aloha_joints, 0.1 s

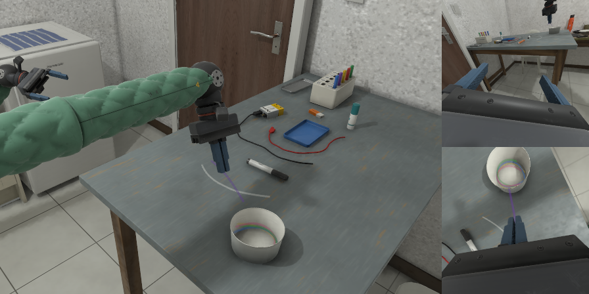R joints -51 128 41 62 93 -94 -73, 847 -776 124, -13 -42 -90, -95 30 0, 3. L joints 40 17 -16 103 81 -60 127, 870 49 65, 40 -91 -7, -86 -35 -36, 110. Torso joints 430. Camera 292 -1208 636, 66 52 -54, 64 -77 4
[0.703, 0.300, -0.278, 1.792, 1.408, -1.047, 2.216, 1.00, -0.892, 2.240, 0.716, 1.091, 1.617, -1.644, -1.269, 0.03, 0.430]

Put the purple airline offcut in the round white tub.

[0.703, 0.300, -0.277, 1.792, 1.409, -1.047, 2.215, 1.00, -0.869, 2.206, 0.699, 1.041, 1.607, -1.649, -1.338, 0.00, 0.430]
